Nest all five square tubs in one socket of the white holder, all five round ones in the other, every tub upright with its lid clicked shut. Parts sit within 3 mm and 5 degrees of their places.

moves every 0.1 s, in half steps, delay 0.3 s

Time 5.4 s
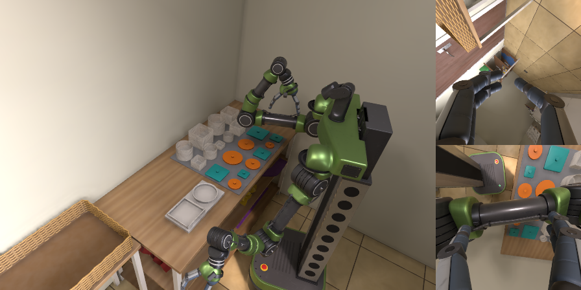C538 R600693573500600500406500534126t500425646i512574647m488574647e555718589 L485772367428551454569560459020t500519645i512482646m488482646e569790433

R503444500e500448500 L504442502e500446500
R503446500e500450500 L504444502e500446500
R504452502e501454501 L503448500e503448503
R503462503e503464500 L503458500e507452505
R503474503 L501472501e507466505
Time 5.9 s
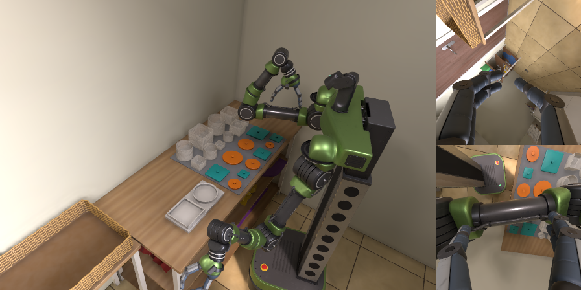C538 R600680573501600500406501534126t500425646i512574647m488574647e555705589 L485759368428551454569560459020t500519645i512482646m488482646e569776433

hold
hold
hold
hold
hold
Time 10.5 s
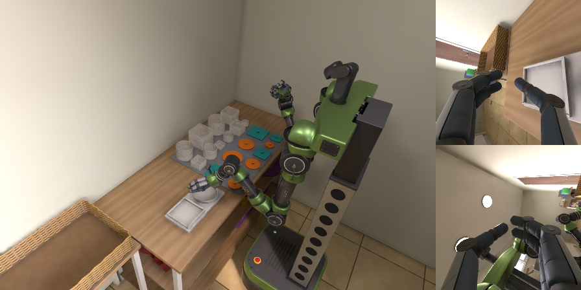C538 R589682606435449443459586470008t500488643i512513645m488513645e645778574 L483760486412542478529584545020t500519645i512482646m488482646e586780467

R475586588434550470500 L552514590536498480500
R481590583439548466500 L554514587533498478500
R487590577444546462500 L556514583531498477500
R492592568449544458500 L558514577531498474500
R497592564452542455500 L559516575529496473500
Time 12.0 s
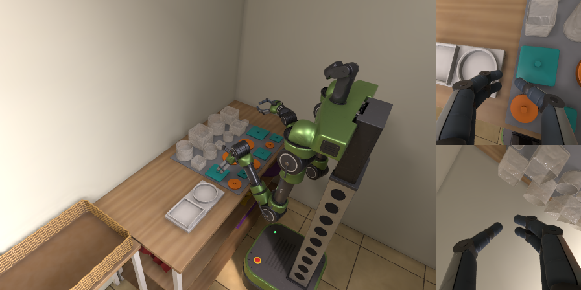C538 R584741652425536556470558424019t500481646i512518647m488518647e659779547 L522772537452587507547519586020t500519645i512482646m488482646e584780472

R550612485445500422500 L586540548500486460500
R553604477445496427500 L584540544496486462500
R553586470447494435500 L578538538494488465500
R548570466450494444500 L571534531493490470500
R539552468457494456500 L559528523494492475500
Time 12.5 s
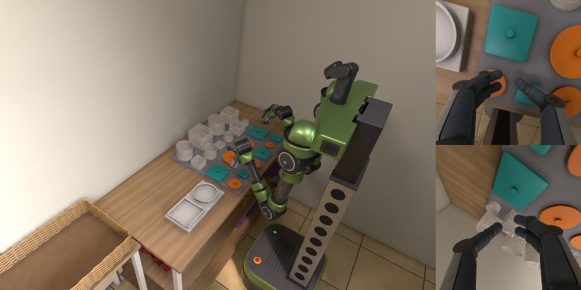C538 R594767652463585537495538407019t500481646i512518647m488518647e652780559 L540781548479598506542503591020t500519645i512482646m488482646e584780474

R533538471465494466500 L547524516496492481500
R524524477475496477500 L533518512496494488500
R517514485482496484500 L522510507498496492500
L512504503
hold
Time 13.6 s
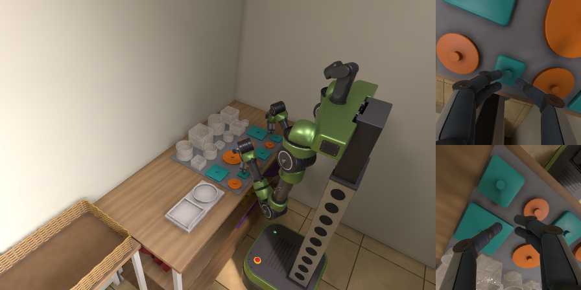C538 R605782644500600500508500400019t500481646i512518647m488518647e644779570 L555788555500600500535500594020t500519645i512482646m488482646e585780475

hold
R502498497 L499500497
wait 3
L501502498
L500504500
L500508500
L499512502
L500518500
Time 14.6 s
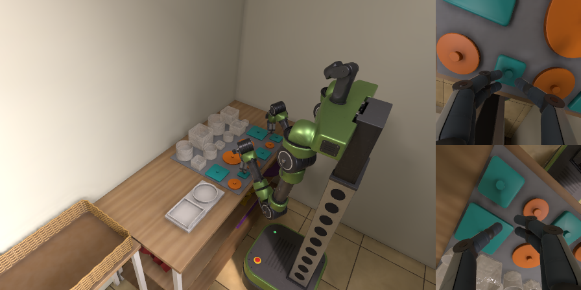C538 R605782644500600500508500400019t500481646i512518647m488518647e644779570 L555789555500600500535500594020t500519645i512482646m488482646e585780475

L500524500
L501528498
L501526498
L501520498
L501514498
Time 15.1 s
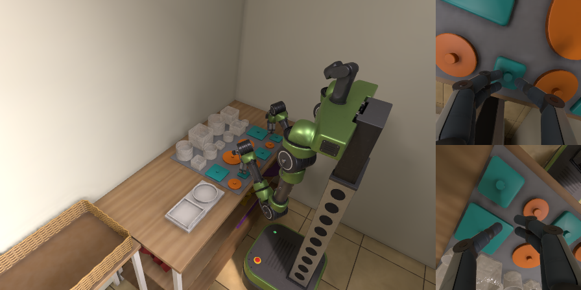C538 R605782644500600500508500400019t500481646i512518647m488518647e644779570 L555792555500600500535500594020t500519645i512482646m488482646e585780474

hold
Lt500499500i500501500m500501500
Lt500495498i500504499m500504499
Lt500491497i500507498m500507498
Lt500490497i500508498m500508498
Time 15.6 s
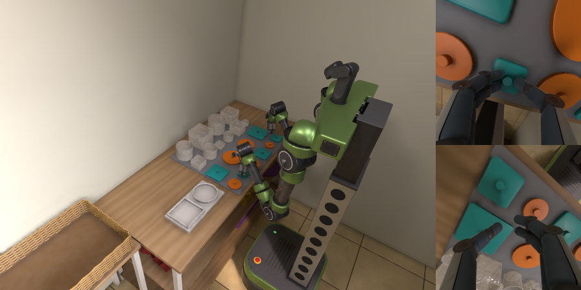C538 R605782644500600500508500400019t500481646i512518647m488518647e644779570 L555795555500600500535500594020t500519645i512481646m488482646e586780472

Lt500493498
hold
Lt500495498i500503499m500504499
hold
hold
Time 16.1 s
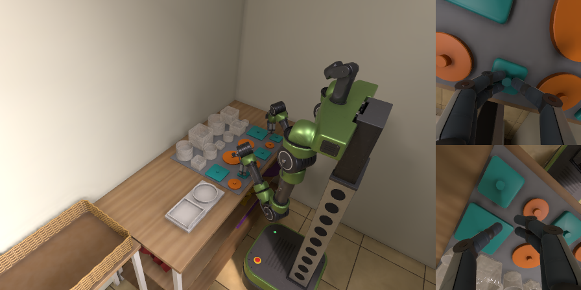C538 R605782644500600500508500400019t500481646i512518647m488518647e644779570 L555795555500600500535500594009t500513643i512487644m488486645e586780472

Lt500497500i500502500m500502500
Lt500500501i500500501m500500501
Lt500502500i500498500m500498500
Lt500503500i500497500m500497500
Lt500505500i500495500m500495500
hold
Li500495501m500495501
Lt500504501m500495501
Lt500504501i500496501
Lt500504501i500496501m500496501
Lt500504501i500496501m500496501
L501502498i500496501
hold
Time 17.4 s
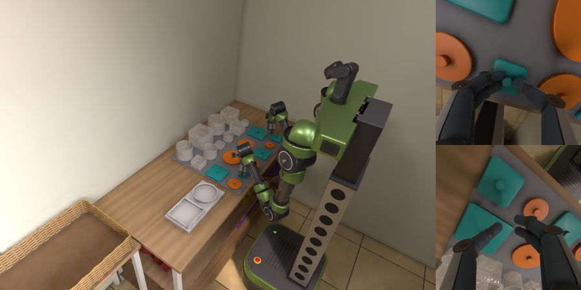C538 R605782644500600500508500400019t500481646i512518647m488518647e644779570 L555795555500600500535500594019t500518643i512482644m488481644e586780472

L501500498t500503501m500497501
L500494496i500497501
L500484496t500502501m500498501
L499474497t500501501i500500501m500500501
L501466498t500501501i500500501
L501468498t500502501i500500501m500500501
Li500499501m500499501
L501490498t500502501i500498501
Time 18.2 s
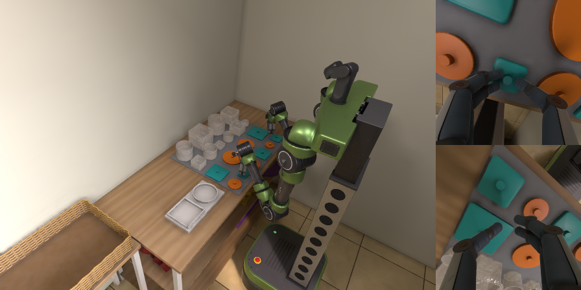C538 R605782644500600500508500400019t500481646i512518647m488518647e644779570 L555793555500600500535500594025t500521644i512479645m488479645e585780473

Lm500499500
Li500499500m500499500
L501498498t500496500i500504500m500504500
Lt500497499i500503499m500502500
Lt500497500i500503500m500503500
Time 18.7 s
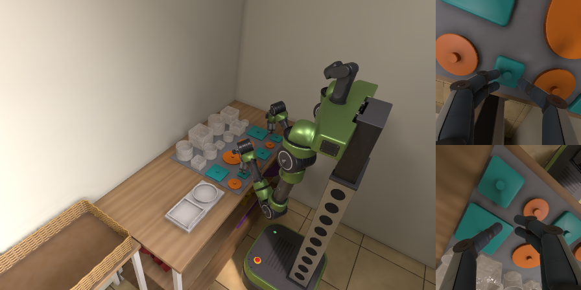C538 R605782644500600500508500400019t500481646i512518647m488518647e644779570 L555790555500600500535500594028t500523645i512478647m488478646e585780475

Lt500497499i500502499
Lt500494499i500505499m500504499
Lt500499500i500501500m500501500
Lt500496499i500504499m500504499
Lt500503501i500499501m500499501
hold
Lt500503501i500498501
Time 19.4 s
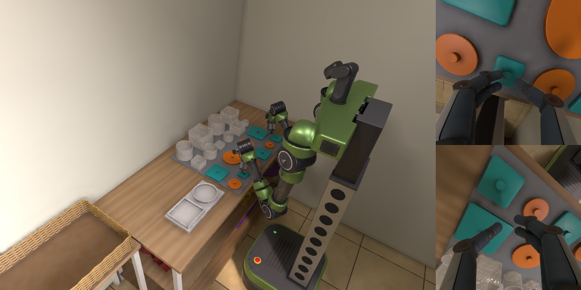C538 R605782644500600500508500400019t500481646i512518647m488518647e644779570 L555789555500600500535500594016t500517644i512484646m488483646e585780475

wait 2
L501502498499498502500
L501506498
L501514498
L501520498
L501526498
L501526498
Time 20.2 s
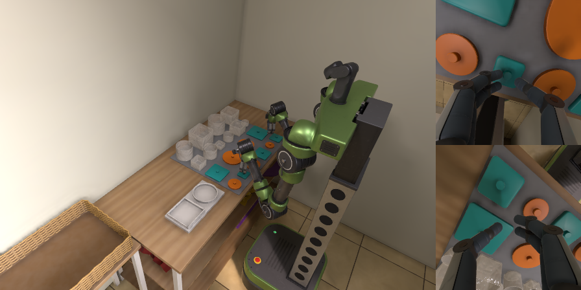C538 R605782644500600500508500400019t500481646i512518647m488518647e644779570 L555790555500600500534500594020t500519645i512482647m488482647e585780475

L501522498
L501516498
hold
hold
Lt500496500i500505500m500505500
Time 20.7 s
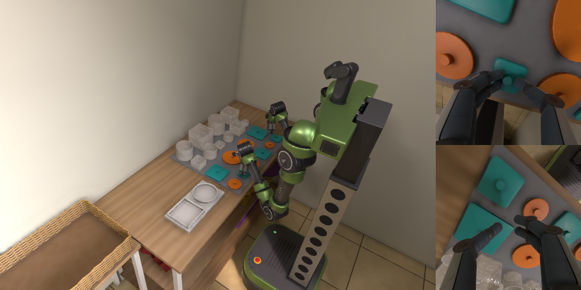C538 R605782644500600500508500400019t500481646i512518647m488518647e644779570 L555795555500600500534501594020t500519645i512482647m488482647e586780472

hold
hold
Lt500496500i500505500m500506500
Lt500496500i500505500
Lt500496500i500501500m500505500
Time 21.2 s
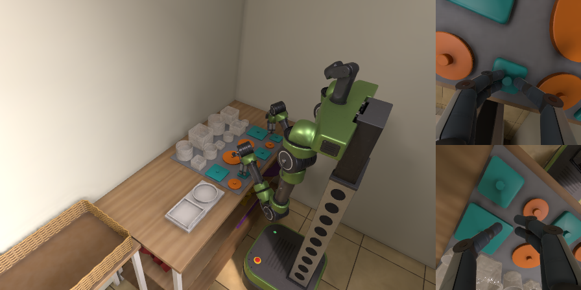C538 R605782644500600500508500400019t500481646i512518647m488518647e644779570 L555795555500600500534500594016t500517645i512485647m488483647e586780472

Lt500496500m500505500
Lt500499499i500502499m500502499
Lt500495498i500506498m500505498
Lt500491496i500509497m500508497
Lt500490496i500510497m500509497
hold
Li500508497
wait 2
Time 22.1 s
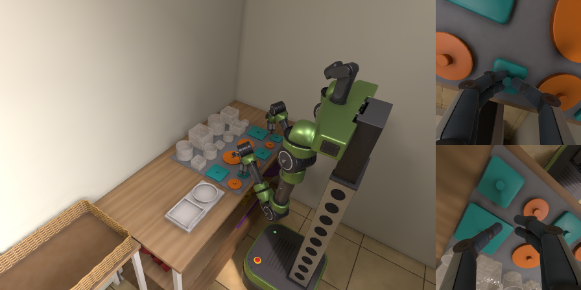C538 R605782644500600500508500400019t500481646i512518647m488518647e644779570 L555795555499600500534500594007t500513644i512489646m488488646e586780472

L502504497
L501500498
L500490500
L497478505
L489464521
L476454542
L460454570
L446458592
L437462609
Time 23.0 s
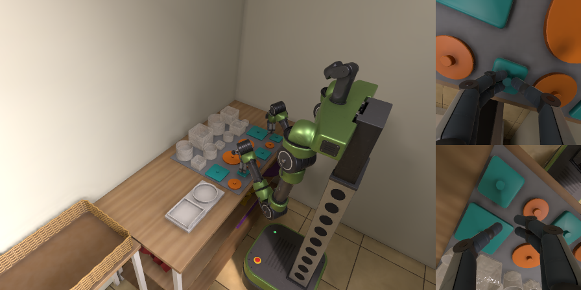C538 R605782644500600500508500400019t500481646i512518647m488518647e644779570 L554791557500600500534501594007t500513644i512489646m488488646e585780475

L432466618
L430470621
L430472621
L430474621
L431478620
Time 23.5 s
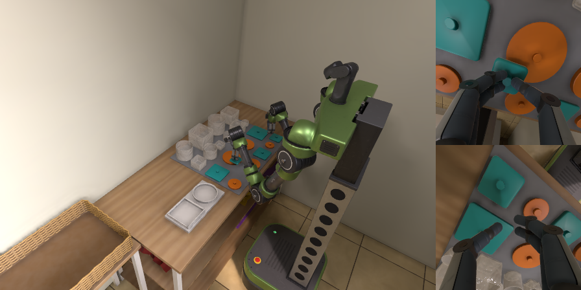C538 R605782644500600500508500400019t500481646i512518647m488518647e644779570 L542784578500600499534501594007t500513644i512489646m488488646e573774495

L435488610
L444496595
L459504569
L472508544
L486508522
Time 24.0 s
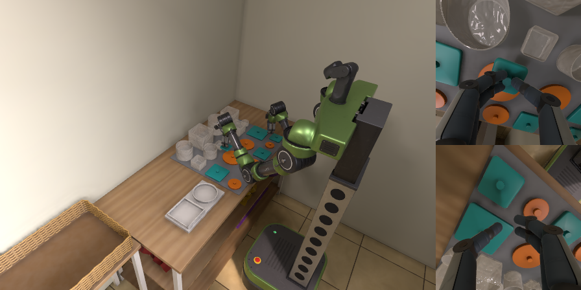C538 R605782644500600500508500400019t500481646i512518647m488518647e644779570 L527780605500600498534501594007t500513644i512489646m488488646e560757519

hold
hold
hold
hold
hold
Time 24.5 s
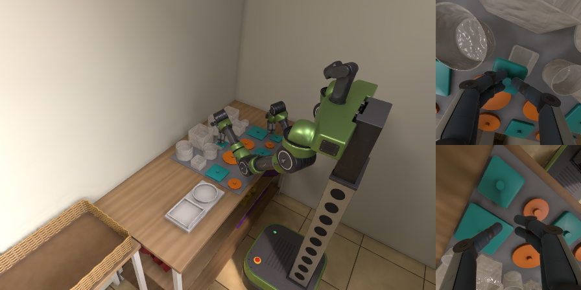C538 R605782644500600500508500400019t500481646i512518647m488518647e644779570 L523781611500600499534501594007t500513644i512489646m488488646e557753523

hold
L498496503
L494494513
L489492529502502501500
L485494538
L485504538
L488514533
L492526521
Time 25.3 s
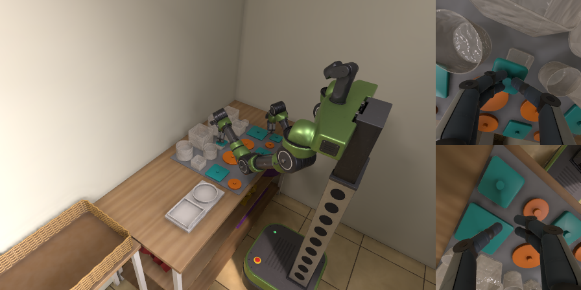C538 R605782644500600500508500400019t500481646i512518647m488518647e644779570 L522781614499600500535501594007t500513644i512489646m488488646e557751525

L496532510
L499534502
L501532498
L502532497
L500528496
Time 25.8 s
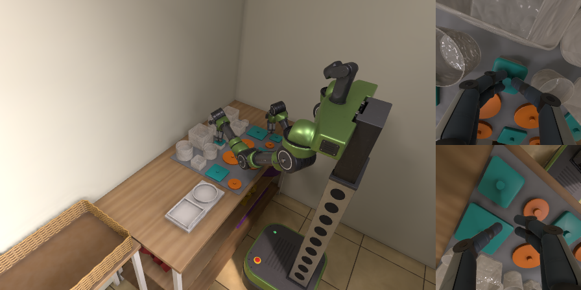C538 R605782644500600500508500400019t500481646i512518647m488518647e644779570 L520785620499600500535500594007t500513644i512489646m488488646e555747529

L499522497
L500524496
hold
hold
hold
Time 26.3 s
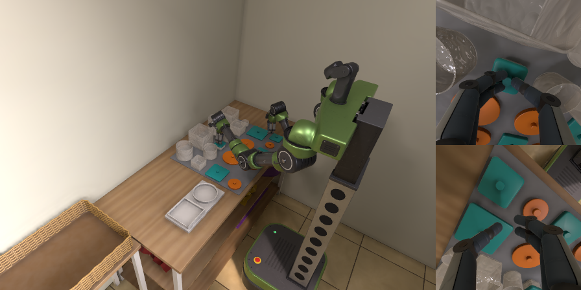C538 R605781644500600500508500400019t500481646i512518647m488518647e644779570 L520789620499600501535500594007t500513644i512490646m488488646e555747528

L500516496
L500510496
L500494496
L500474496
L498448492
L495420485
L486402470
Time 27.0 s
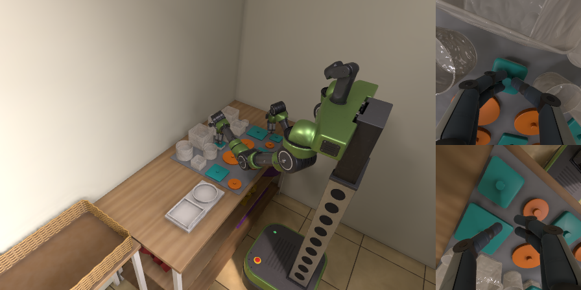C538 R605782644500600500508500400019t500481646i512518647m488518647e644779570 L520789620499600500535500594007t500513644i512489646m488488646e555747529

L475394453
L459408431501500498500
L446430413
L435460394
L429480381498500499500
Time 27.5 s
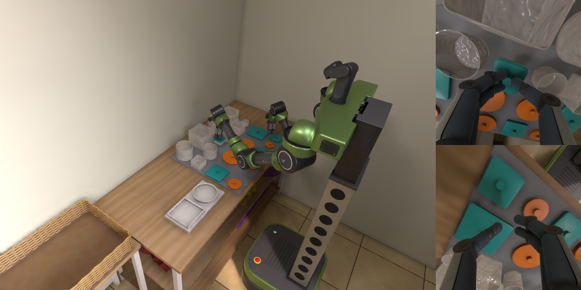C538 R605782644500600500508500400019t500481646i512518647m488518647e644779570 L518774616499600500535500594007t500513644i512489646m488488646e553746528

L426494374
L424500373
L427512380
L435522390
L451532417
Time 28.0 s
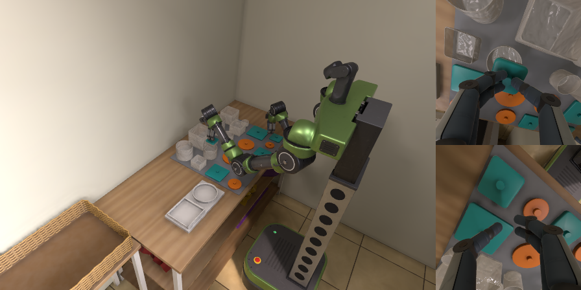C538 R605782644500600500508500400019t500481646i512518647m488518647e644779570 L505765595500600501535499594007t500513644i512489646m488488646e547751519

L468534442
L483524470
hold
L499504494
hold
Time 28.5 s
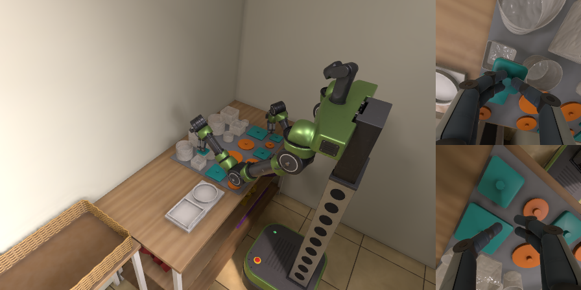C538 R605782644500600500508500400019t500481646i512518647m488518647e644779570 L492770575500600501535499594007t500513644i512489646m488488646e543756508

hold
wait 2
L495494497
L487492494500498500500
L478494490
L474502488
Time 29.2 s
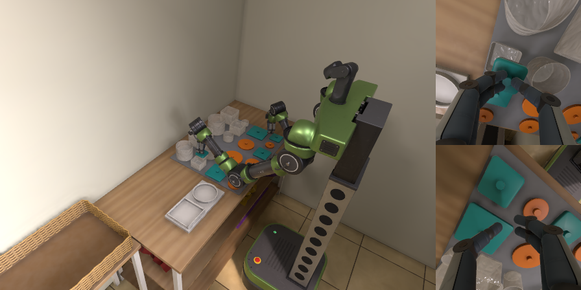C538 R605782644500600500508500400019t500481646i512518647m488518647e644779570 L491772574500600500535500594007t500513644i512489646m488488646e543757507

L479518489
L485534493
L493550496
L498558496
L501558498499500502500
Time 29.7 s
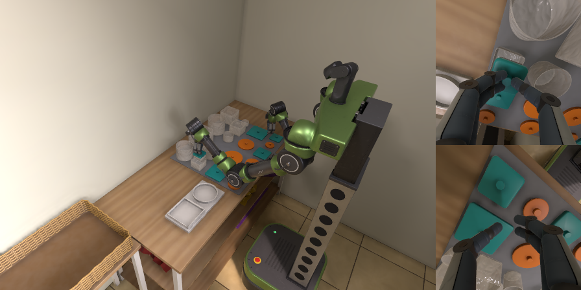C538 R605782644500600500508500400019t500481646i512518647m488518647e644779570 L487772572500600500534500594007t500513644i512489646m488488646e541755506

L501552498
L501544498
L502534497
L501522498
L501512498
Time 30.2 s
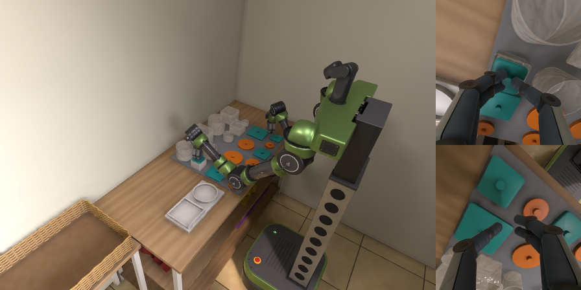C538 R605782644500600500508500400019t500481646i512518647m488518647e644779570 L486783572500600500534500594007t500513644i512489646m488488646e543758504

hold
hold
R512502500 Lt500494498i500505498m500506498
R523508505 Lt500498499i500502499m500502499
R545518512 Lt500501500i500499500m500499500
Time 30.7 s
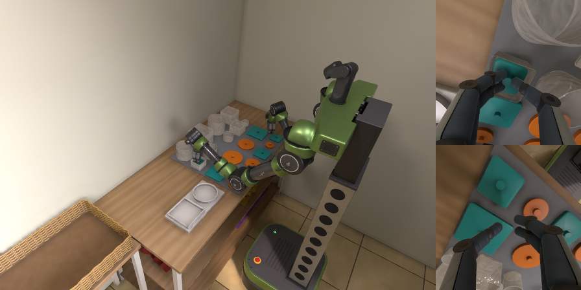C538 R605782644500600500508500400019t500481646i512518647m488518647e644779570 L486788572499600500534501594007t500513644i512489646m488488646e544759503

R565526518 L501498498t500502500i500498500m500498500
R574532518501502498500 Lt500503500i500497500m500496500
R571532519 L501494498t500503500i500496500m500496500
R551526513 L501484498t500503500
R532516509 L502470497i500496500m500498500
